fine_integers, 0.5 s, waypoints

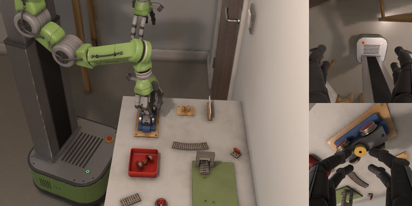R 545 -214 80, 19 -5 -98, 23 97 0, 32, tips 18 -24 147, 18 24 147, -18 23 147, -18 -23 147. L 350 169 160, 0 0 -100, 0 -100 0, 126, tips 18 74 147, 18 -74 147, -18 -74 147, -18 74 147. Base. Camera 982 -1266 1148, -28 69 -67, 93 38 1
54513,-21427,7951,3337,29238,-356,3199,1844,-2423,14713,1842,2376,14685,-1842,2325,14662,-1842,-2293,14665,35002,16903,15995,31414,-2,-29,12610,1842,7401,14657,1842,-7407,14654,-1842,-7407,14654,-1842,7409,14653,0,0,0

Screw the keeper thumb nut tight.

53950,-19773,7892,-12734,26684,1336,3230,1844,-2406,14709,1842,2386,14680,-1842,2333,14713,-1842,-2334,14677,35021,16894,15992,31415,-1,-6,12610,1842,7401,14657,1843,-7408,14654,-1842,-7407,14654,-1842,7409,14653,10,22,-1
